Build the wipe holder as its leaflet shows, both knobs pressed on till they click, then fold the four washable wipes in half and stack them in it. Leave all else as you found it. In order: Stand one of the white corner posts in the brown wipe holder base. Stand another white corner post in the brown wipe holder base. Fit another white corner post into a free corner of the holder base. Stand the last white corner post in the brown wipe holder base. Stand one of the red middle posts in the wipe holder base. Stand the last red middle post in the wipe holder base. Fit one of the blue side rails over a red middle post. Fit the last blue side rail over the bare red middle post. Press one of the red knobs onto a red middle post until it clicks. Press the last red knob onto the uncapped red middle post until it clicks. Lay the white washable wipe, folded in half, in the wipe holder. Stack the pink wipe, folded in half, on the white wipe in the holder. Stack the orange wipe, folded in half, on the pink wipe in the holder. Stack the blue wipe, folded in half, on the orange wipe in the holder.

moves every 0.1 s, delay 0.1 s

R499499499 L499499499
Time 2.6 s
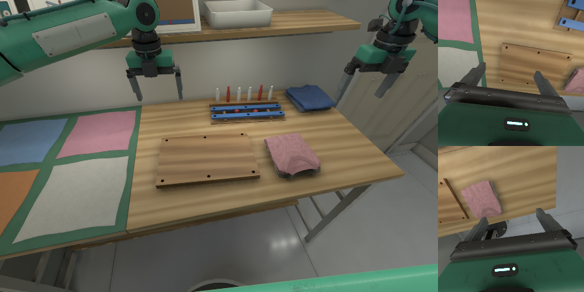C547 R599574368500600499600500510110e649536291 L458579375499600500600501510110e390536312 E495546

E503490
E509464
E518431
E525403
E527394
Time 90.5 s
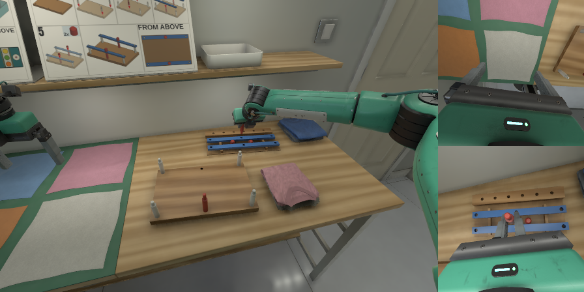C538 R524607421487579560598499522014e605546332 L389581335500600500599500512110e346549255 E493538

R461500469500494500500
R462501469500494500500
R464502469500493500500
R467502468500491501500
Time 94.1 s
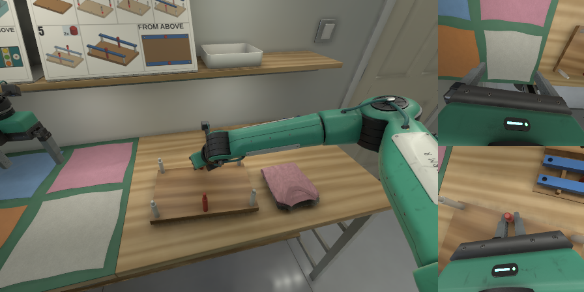C538 R485623381467579552584500554014e591552338 L389581335500600500599500512110e346549255 E493538

R501499499500500500519
hold
hold
hold
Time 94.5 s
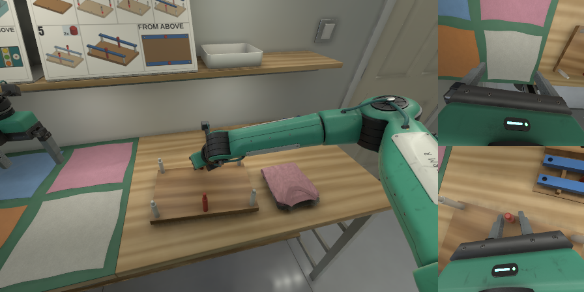C538 R485623381467579552584500554033e591552338 L389580335500600500599500512110e346549255 E493538

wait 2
R502490497
R503478495500501501500
R505462497499503500500
R507454501497506499500
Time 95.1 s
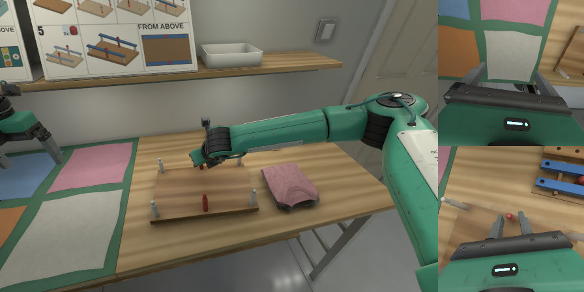C538 R485618380467579552585500553033e592550338 L389580335500600500599500512110e346549255 E493538

R508461507495511499500
R508476510494515499500
R509490511494517499500
R509497510494517501500
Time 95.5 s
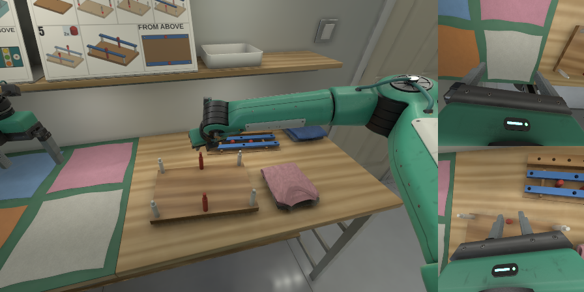C538 R488604383478583551593502538033e591541337 L389580335500600500599500512110e346549255 E493538

R511500510495516503500
R511501510495516503500
R511501510495516504500
R511502510495516504500
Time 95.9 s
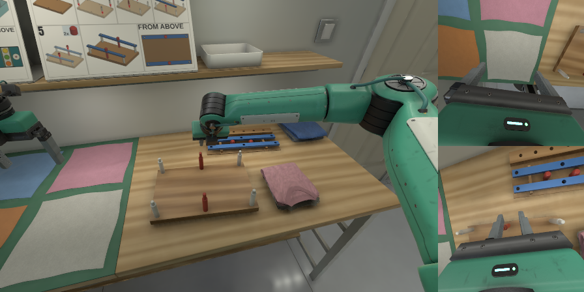C538 R492605388487586549599507514033e588541337 L389580335500600500599500512110e346549255 E493538

R512502510495516505500
R512502510495515505500
R513502510495516505500
R513502509495516505500e498502501
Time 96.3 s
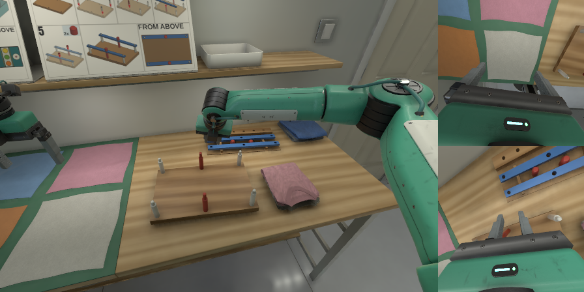C538 R496606392492589544599514491033e588543337 L389580335500600500599500512110e346549255 E493538

R513502510495516505500
R513502510495515505500
R514504509494515504500
R514505510494515505500
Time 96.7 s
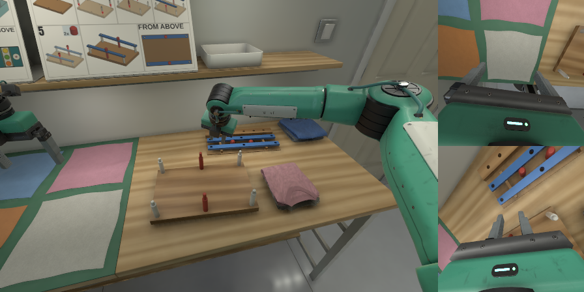C538 R501607397495592539593519468033e589544338 L389580335500600500599500512110e346549255 E493538

R515507510495516505500
R516509510495516505500
R517510510495515505500
R517510510495515505500
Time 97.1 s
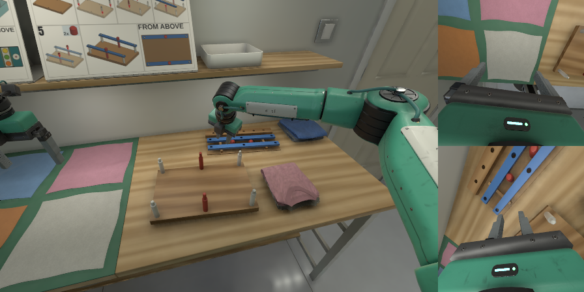C538 R507611401497595532582521446033e590548338 L389580335500600500599500512110e346549255 E493538

R517510510494516505500
R516510509494516505500
R516511509495515505500
R516511509495515504500
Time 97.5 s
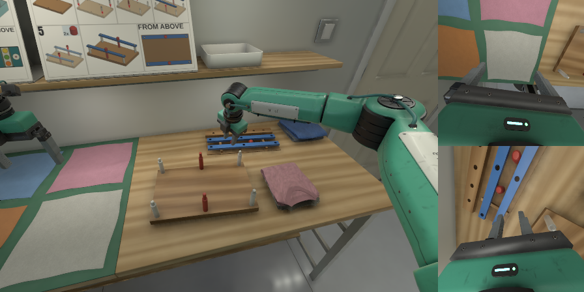C538 R514616405497597525566521428033e591552338 L389580335500600500599500512110e346549255 E493538

R517510509494515503500
R516510508493515502500
R516509508493515501500
R515508507494515501503
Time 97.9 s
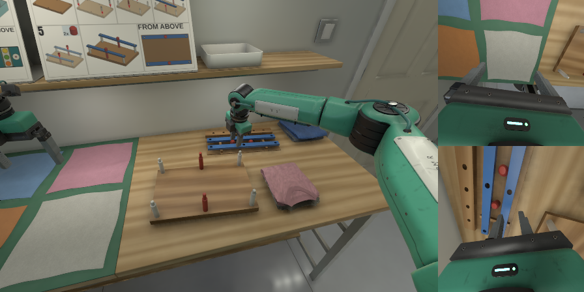C538 R520620409498599516548516414033e591555338 L389580335500600500599500512110e346549255 E493538

R515507507494516501500
R515507507493516501504
R515507507493515501500
R514507506494515501500
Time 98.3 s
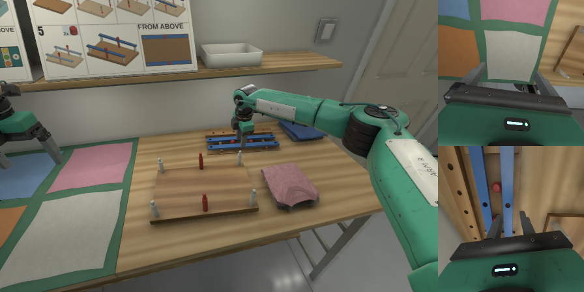C538 R526624413499600507527507404039e588558339 L389580335500600500599500512110e346549255 E493538

R511505504495512500500
R508503503496508500500
R505501501498504500500
hold
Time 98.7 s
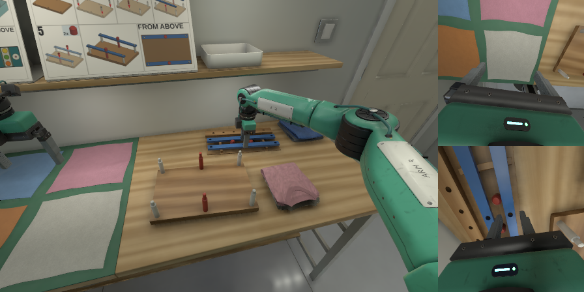C538 R530626415499600500512500401039e585560340 L389580335500600500599500512110e346549255 E493538

hold
hold
R499504499
R498509500
R499512500500501500500
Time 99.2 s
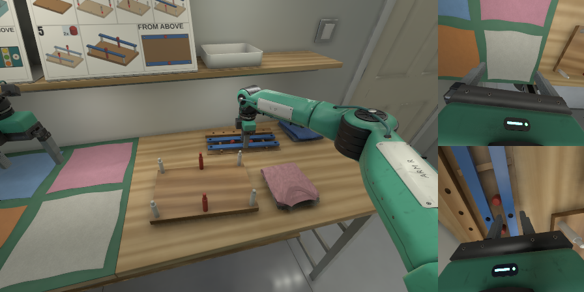C538 R530627415500600500511500401039e585561340 L389580335500600500599500512110e346549255 E493538

R501510499
R502506498
hold
R501499499
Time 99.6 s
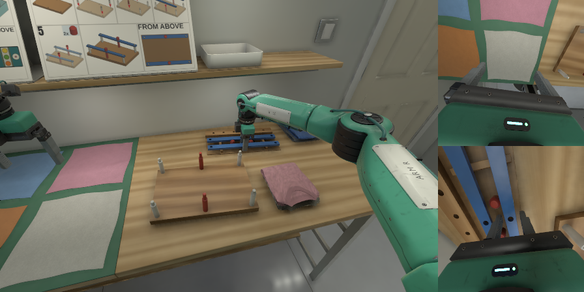C538 R529631415500600500511500401039e584563340 L389580335500600500599500512110e346549255 E493538

R500499499500500500461
hold
hold
hold
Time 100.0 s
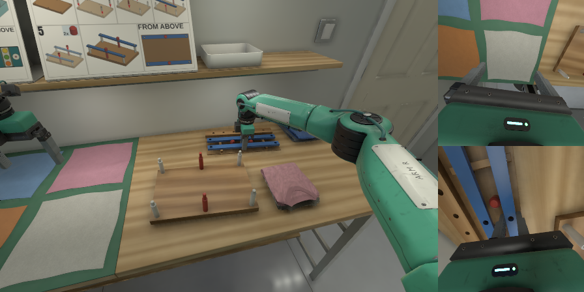C538 R529631415500600500511500401023e584563340 L389580335500600500599500512110e346549255 E493538

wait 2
R502495499501499499500
R502489499
R501483499
R500481498502500501500
R499481495508500501500
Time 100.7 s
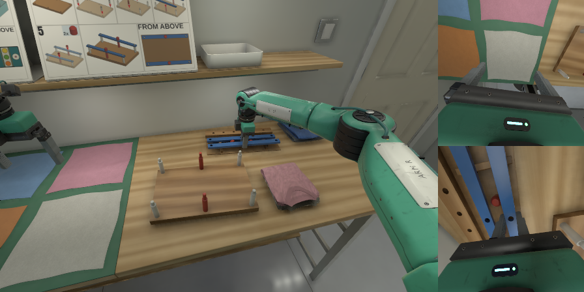C538 R529627415501600500511500401023e585561340 L389580335500600500599500512110e346549255 E493538

R498481490514500502500
R497479484515500502500e531482490
R495475482514500502500e526481490
R492469481512499502500
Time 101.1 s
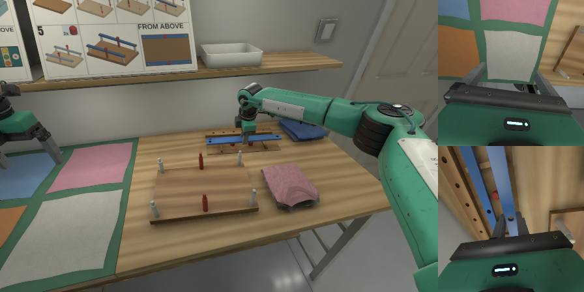C538 R528620412499599516511517402023e595555337 L389580335500600500599500512110e346549255 E493538

R491465481509499501500
R490468478505499501500
R488478475502499500500
R486488471499499500500
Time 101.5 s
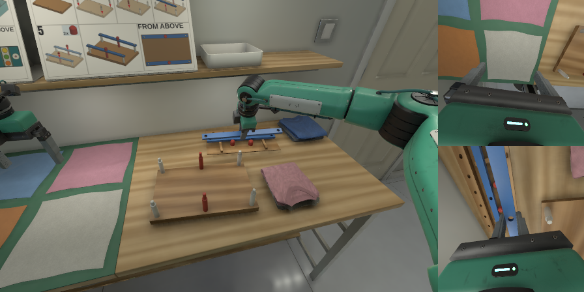C538 R524607404497595530512530405023e602547334 L389580335500600500599500512110e346549255 E493538

R485494468497500500500
R483497464495500500500
R482497461494500499500
R481498460493499499500
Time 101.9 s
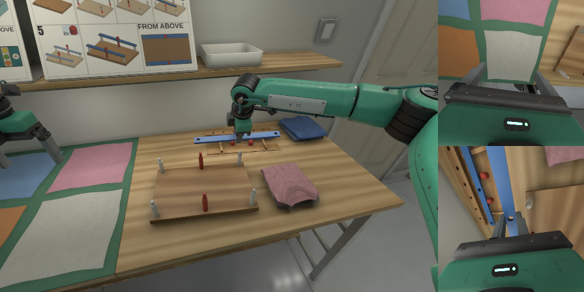C538 R518603391497596527512527405023e602544333 L389580335500600500599500512110e346549255 E493538

R481498460493499499500
R482499460493500499500e488496504
R482499460493500499500e487495504
R484500460493500499500e488498504
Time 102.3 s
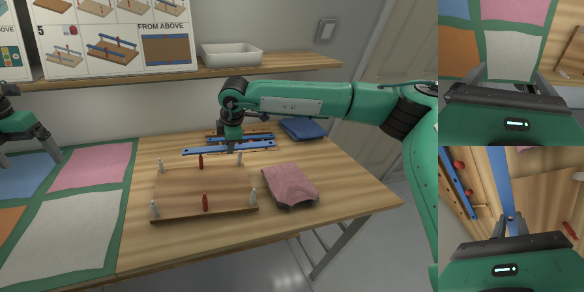C538 R510603375498598518513518403023e599543334 L389580335500600500599500512110e346549255 E493538

R484501460493499500500e488500504
R485501461493499500500
R485502460493499499500
R485503460494500499500
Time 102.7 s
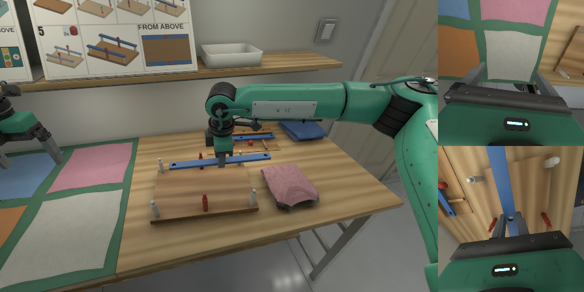C538 R503603359499600508514508401023e595542336 L389581335500600500599500512110e346549255 E493538

R485503461495500500500
R485504463496500500500
R486506465
R489507472
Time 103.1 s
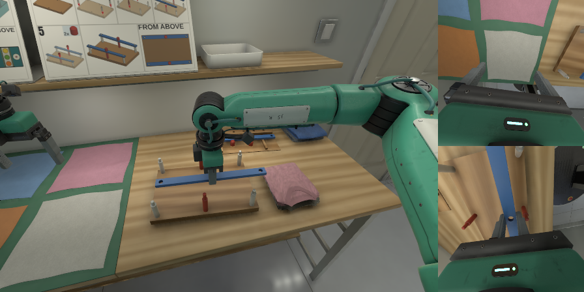C538 R496605343500600501515501401023e589542337 L389581335500600500599500512110e346549255 E493538

R493506480
R497504490
R500501496
hold
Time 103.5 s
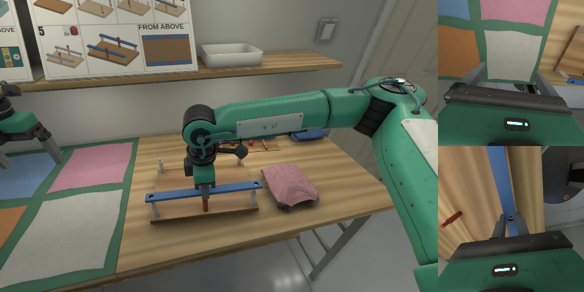C538 R493608334501600500514500401023e585543338 L389581335500600500599500512110e346549255 E493538

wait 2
R500500500500500501500
R499502500
R499504500
R500505500
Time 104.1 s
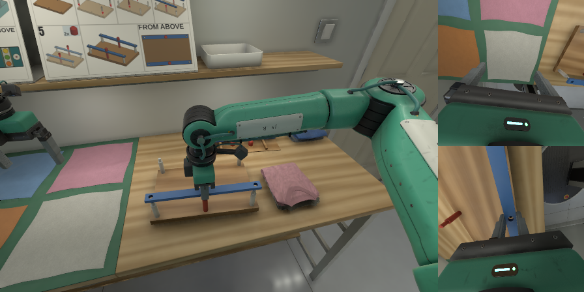C538 R492608334500600500514500401023e585544338 L389581335500600500599500512110e346549255 E493538

R501505499
R501505499e499500500
R501504499
hold
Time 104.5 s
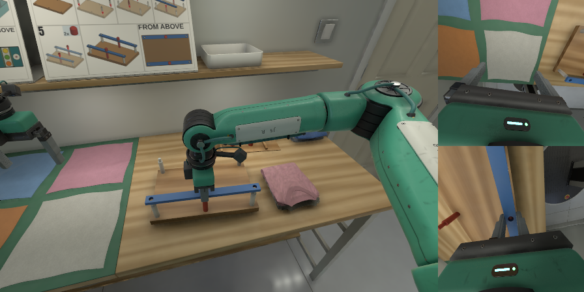C538 R492611334500600500514500401023e585544339 L389580335500600500599500512110e346549255 E493538

hold
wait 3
R501500499
R501500499500501500500
R501502499
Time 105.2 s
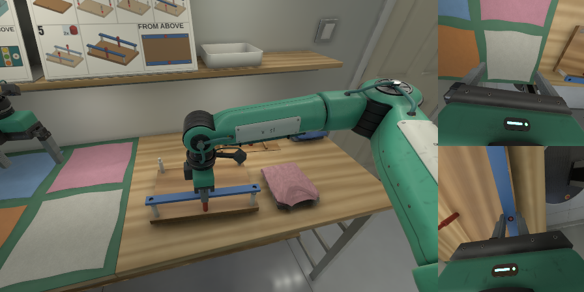C538 R492611334500600500514500401023e585544339 L389580335500600500599500512110e346549255 E493538

R501503499
R501504499
R501505499
R501505499
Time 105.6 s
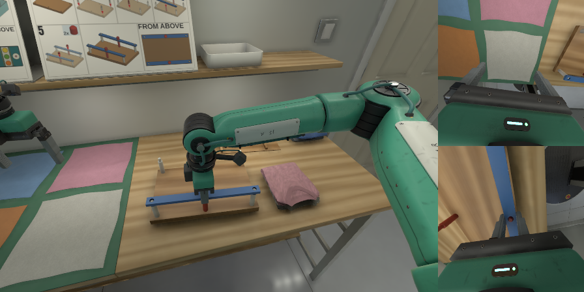C538 R492613334500600500514500401023e584545339 L389580335500600500599500512110e346549255 E493538

R501505499
R501504500
R501504500
R501503499
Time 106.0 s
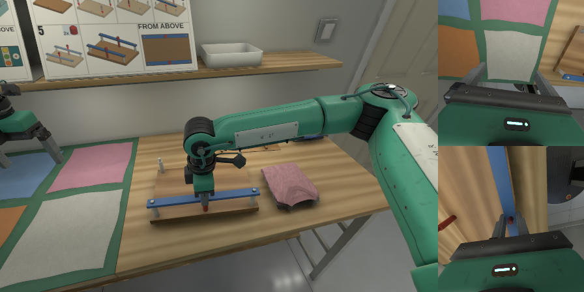C538 R492615335500600500514500401023e584546339 L389580335500600500599500512110e346549256 E493538

R501499500
hold
hold
hold
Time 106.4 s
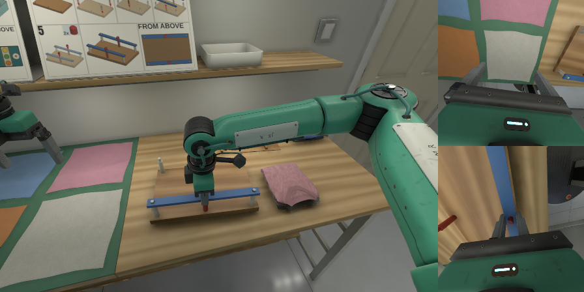C538 R492615335500600500514500401023e584546339 L389580335500600500599500512110e346549255 E493538

hold
hold
R501499499500500500517
hold
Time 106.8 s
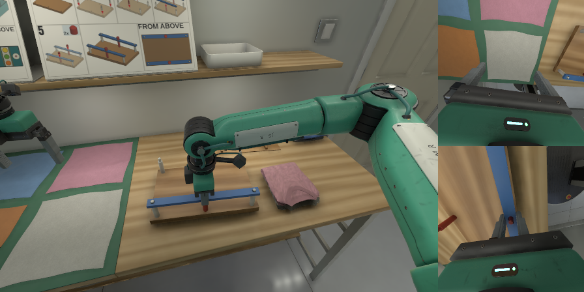C538 R492615335500600500514500401023e584546339 L389580335500600500599500512110e346548255 E493538

hold
hold
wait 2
R501488499
R501477500
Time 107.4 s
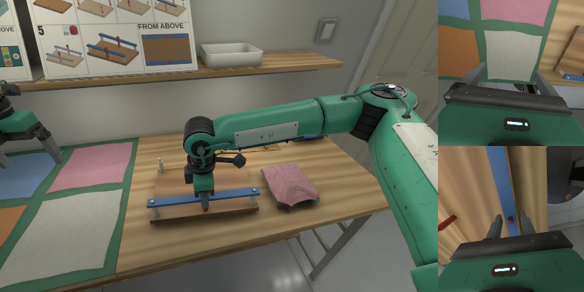C538 R492615335500600500514500401040e584546339 L389580335500600500599500512110e346548255 E493538

R503471509501500501500
R506474520502500501500
R510483536504501501500
R513494547505501500500
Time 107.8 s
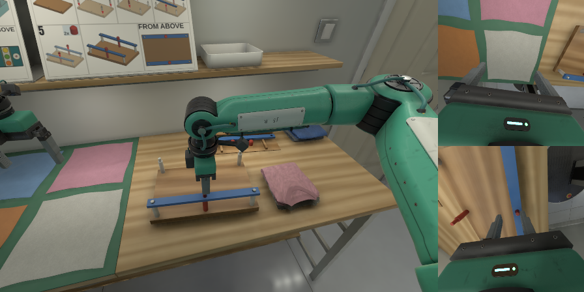C538 R493604340499600502514502401040e586542338 L389580335500600500599500512110e346549256 E493538

R516502552505501500500
R516505550506500500500
R516507548506500501500e507505499
R516508547506500501500
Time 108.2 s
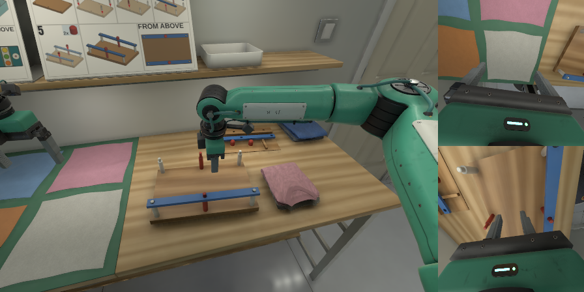C538 R499605361499600509513509401040e590543337 L389580335500600500599500512110e346548255 E493538

R517509547505501501500
R517511547505501501500
R516513546505501501500
R516515546505501501500
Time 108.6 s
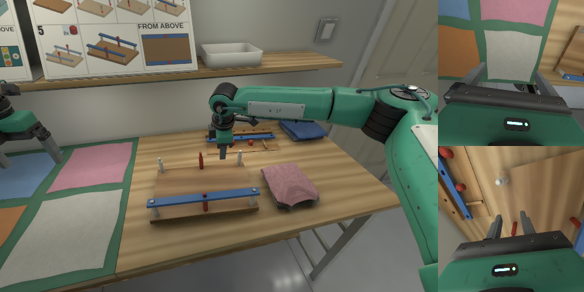C538 R505610381497599516512516402040e593546337 L389580335500600500599500512110e346548255 E493538

R517515545504501500500
R520515543503500500500
R525514540501500500500
R531514537499500500500
